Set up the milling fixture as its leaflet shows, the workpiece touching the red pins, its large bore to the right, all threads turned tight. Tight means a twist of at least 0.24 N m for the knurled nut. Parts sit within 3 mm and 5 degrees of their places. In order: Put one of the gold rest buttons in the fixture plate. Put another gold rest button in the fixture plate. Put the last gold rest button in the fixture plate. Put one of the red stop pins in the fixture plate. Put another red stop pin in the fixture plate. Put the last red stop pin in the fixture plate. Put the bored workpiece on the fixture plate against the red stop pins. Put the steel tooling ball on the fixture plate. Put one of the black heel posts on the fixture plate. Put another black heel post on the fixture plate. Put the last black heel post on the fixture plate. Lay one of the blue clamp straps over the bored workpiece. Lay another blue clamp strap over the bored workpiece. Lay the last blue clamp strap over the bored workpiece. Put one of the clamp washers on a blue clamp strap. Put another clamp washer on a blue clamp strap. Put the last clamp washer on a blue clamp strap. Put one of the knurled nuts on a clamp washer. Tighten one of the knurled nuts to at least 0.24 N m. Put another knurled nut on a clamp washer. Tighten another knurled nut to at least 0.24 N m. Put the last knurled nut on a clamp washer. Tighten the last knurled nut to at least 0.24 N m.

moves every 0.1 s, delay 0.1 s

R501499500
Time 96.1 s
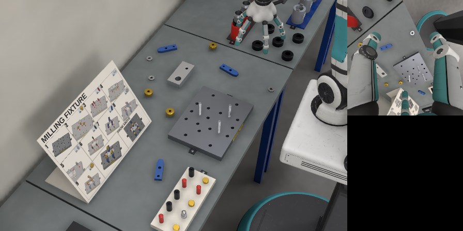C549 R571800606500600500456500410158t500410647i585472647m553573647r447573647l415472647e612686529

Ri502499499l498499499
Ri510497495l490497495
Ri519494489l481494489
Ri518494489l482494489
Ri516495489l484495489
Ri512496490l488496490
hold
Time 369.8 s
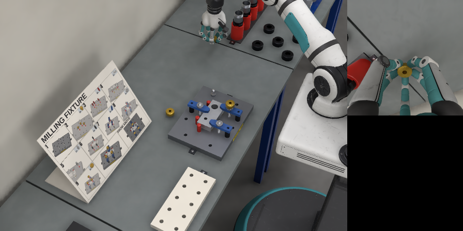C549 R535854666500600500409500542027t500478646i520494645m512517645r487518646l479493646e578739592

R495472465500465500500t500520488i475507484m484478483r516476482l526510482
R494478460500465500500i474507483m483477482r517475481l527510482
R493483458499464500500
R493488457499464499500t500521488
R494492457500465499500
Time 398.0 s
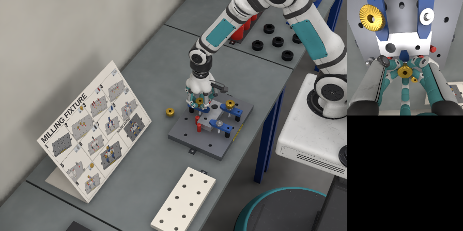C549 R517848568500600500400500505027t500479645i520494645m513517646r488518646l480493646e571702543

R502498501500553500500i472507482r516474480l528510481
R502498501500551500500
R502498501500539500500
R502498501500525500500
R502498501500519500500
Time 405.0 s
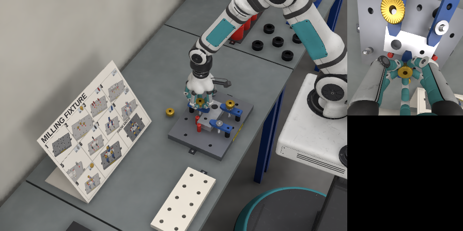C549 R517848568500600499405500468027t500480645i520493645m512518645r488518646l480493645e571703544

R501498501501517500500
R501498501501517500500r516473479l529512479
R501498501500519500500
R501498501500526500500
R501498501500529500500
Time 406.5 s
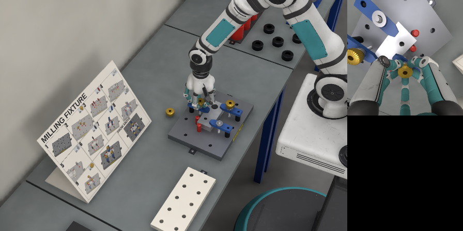C549 R517848568500600499430500571027t500479645i520494645m512518645r487518646l480493646e571703544

R502498501500535500500
R502498502500531500500
R502498502500522500500t500520488i474514481l529512479
R502498501500515500500
R502498501500512500500
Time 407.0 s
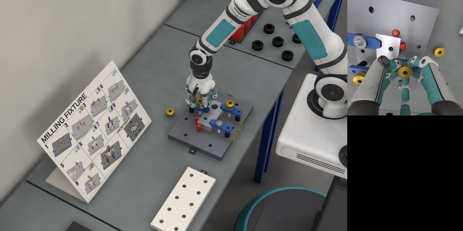C549 R517848568500600500475500597027t500479645i520493645m513517645r488518645l480493645e571702543

R502498501500512500500
R501499500500499500500
Ri474516480r514472479
hold
R502499501
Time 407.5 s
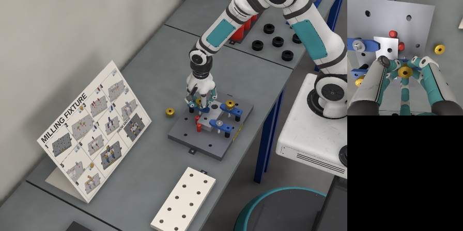C549 R517848568500600500481500598027t500480645i520494645m512518645r487518646l480493645e571702543

hold
R502499501500501500500
R502499501500512500500
R502498501500525500500
R502498501500532500500
R502498501500534500500
R502498502500534500500
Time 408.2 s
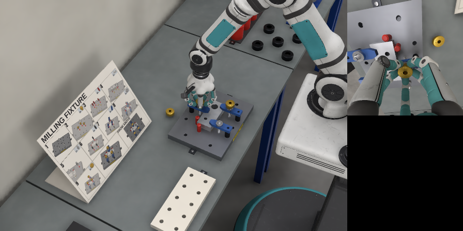C549 R517848568500600500510500599027t500480645i520493645m513517645r488519646l479494645e571702543

R502498502500533500500i475517481m479476479r513471479l530509480
R502498502500526500500i475518480m478477479r511470479l530507479
R502498502499518500500
R502498502499514500500i474519480m476479479l530504480
R501499501500497500500r509469479
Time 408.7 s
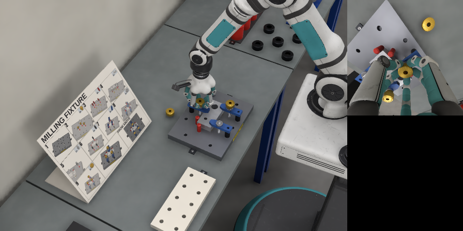C549 R517849568500600500556500583027t500479645i521493645m516515645r491520645l480496645e571702543

hold
Rm476479479r509469479
hold
Rt501521487i473513480m476479479l530506479
Rt500514492i482509489m485485488r509480488l521504488
Rt500503499i495502498m496496498r502495498l505501498
Rt500499500i501500500m501500500r499500500l500500501
Rm500501500r499500500l500500499
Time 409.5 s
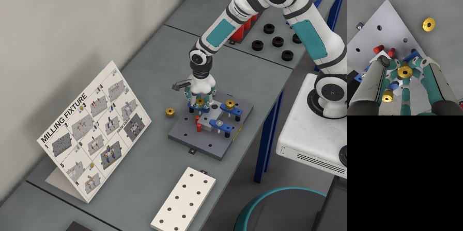C549 R517848568500600500553500585028t500478646i522496646m515516646r489519646l479494646e571703543

Rt500500499r499500499l500500499
Rt500500499i500501499m500501499r499500499l500500499
Rt500497499i503500499m501503499r498502499l498499499
Rt500494500i505497500m502506500r495504500l495497500
R502499500t500494501i505496501m502506501r494504501l493496500
Rt500496501r496502501l495498501
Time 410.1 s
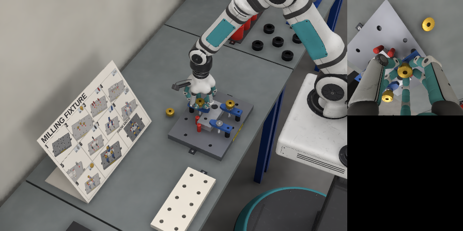C549 R517848568500600500554500584036t500474645i525495645m517519645r487522645l476493645e571703543

R501497500i502497501m500502501r498501501l498499501
R501492500
R501486500500497500500m500501500
R500481501500488500500m500501500r499500500
R496479501500479500500
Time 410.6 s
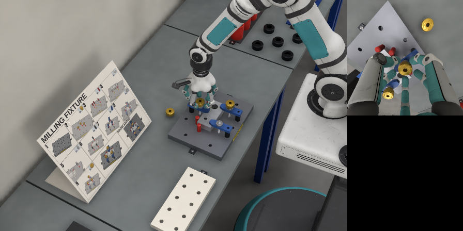C549 R517845568500600500552500585044t500470646i529491646m518524646r483525646l471491647e573701542

R490481502500471500500
R484487504500467500500
R480493505500465500500
R479498504500465500500
R479501504500465500500
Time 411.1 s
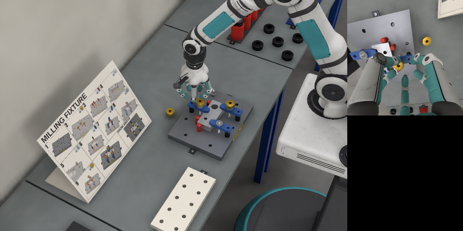C549 R510838569500600500501500600044t500470646i529491646m518524646r482524646l471491647e573700541

R479503505500465500500
R480505505500465500500
R480506504500465501500
R481509504500465501500
R483512504500465500500
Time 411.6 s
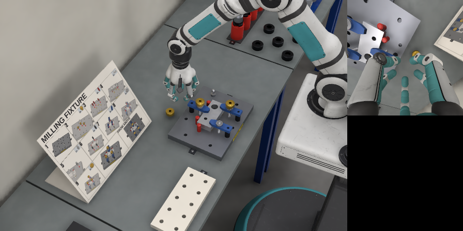C549 R498840572500600500439500579044t500470646i529491646m518524646r482524646l471491647e566706543

R485515503500465500500
R487517503500465501500
R491519502500465501500
R494520502500465500500
R496521502500466500500
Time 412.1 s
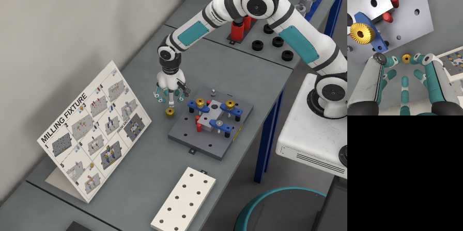C549 R490849573500600500403500525044t500470646i529491646m518524646r482524646l471491647e557715546

R498520501500469501500
R500517501500478501500
R501514501500488501500
R502509500500495500500
R502505500
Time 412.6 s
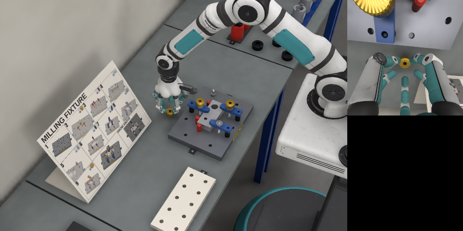C549 R488859574500600500402500478044t500470646i529491646m518524646r482524646l471491647e552721548

hold
hold
R500504501500500501500
R500509501500499501500
R500513501
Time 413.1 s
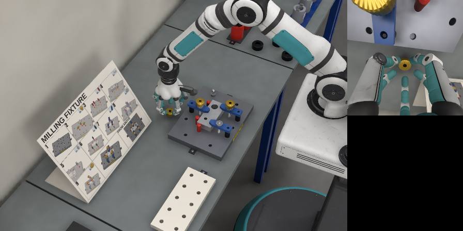C549 R488862574500600500403500477044t500470646i529491646m518524646r482524646l471491647e551723548

R501513501
R501509501
R502504501
R502501500
hold
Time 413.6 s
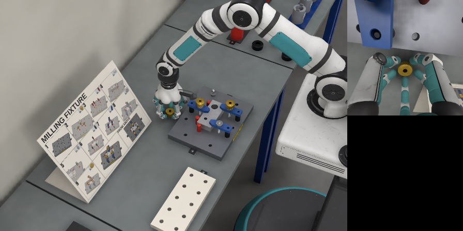C549 R488867574500600500403500476044t500470646i529491646m518524646r482524646l471491647e549727549

hold
Rt500501500i499500500m500499500r501499500l502501500
Rt500504500i496501500m497496500r503497500l505502500
Rt500508500m495494500r505494500
Rt500504500i496501500m497497500r503497500l505501500
Rt500504500i495502500m497496500r503496500l505501500
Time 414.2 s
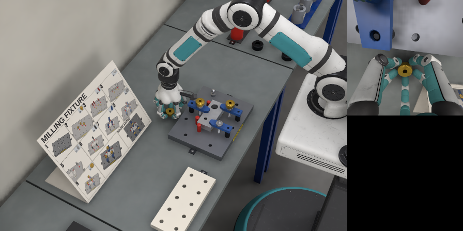C549 R488868574500600500403499476035t500475646i526492646m515521646r485521646l475492647e549727549

Rt500504500m498496500r503496500l505501500
Ri495502500
Rt500505497i492503496m495493496r505493496l509503495
Rt500511493i484505490m490487490r509486490l517506489
Rt500511493i483505490m490486490r510486490l518506489
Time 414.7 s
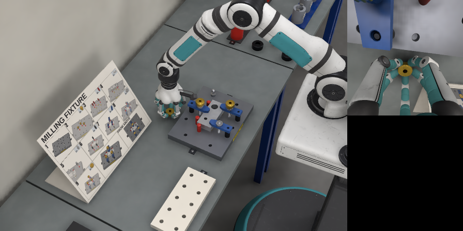C549 R488868574500600500403500476029t500477646i522493647m513518647r487518647l479493647e549727549

Rt500510495i486504492m491488492r508488492l515506492
Rt500513494i482505490m489485490r510485490l519507489
Rt500514492i480506488m488484488r511483488l521508487
Rm488483488
hold
R501498501i479506488
